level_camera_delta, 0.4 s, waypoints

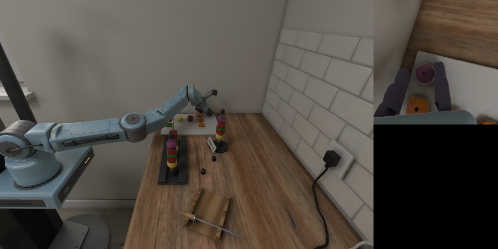R 141 459 936, 67 68 31, 43 0 -91, 40. Camera 503, 0 50 87, 100 -1 0

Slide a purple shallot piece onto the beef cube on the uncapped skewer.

R499516503500500500500
